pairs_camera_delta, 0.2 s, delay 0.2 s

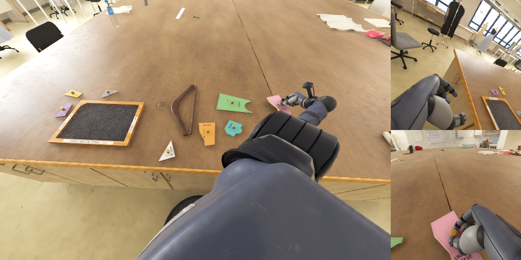R 499 -162 759, -50 13 86, 60 -66 45, 1, tips 15 35 124, 16 58 125, 6 44 69, -10 40 61, -21 40 55. L -596 248 251, 2 -46 89, 99 -10 -7, 23, tips 15 -20 124, 15 -73 125, 6 -44 74, -10 -40 66, -22 -39 60. Base. Camera 595, 0 -57 -82

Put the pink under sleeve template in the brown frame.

R: position x=-94 y=+0 z=-27 rotation rx=-0.4 ry=+0.5 rz=+0.5 grip=-1 thumb thumb_x=+1 thumb_y=+11 thumb_z=-4 index index_x=+2 index_y=-11 index_z=-4 middle middle_x=+0 middle_y=+0 middle_z=-4 ring ring_x=+0 ring_y=+0 ring_z=-3 little little_x=+0 little_y=+1 little_z=-3 | L: position x=-1 y=+0 z=+0 grip=+1 thumb thumb_x=+0 thumb_y=+0 thumb_z=-1 index index_x=+0 index_y=+0 index_z=+0 middle middle_x=+0 middle_y=+0 middle_z=-1 ring ring_x=+0 ring_y=+0 ring_z=+0 little little_x=+0 little_y=+0 little_z=+0
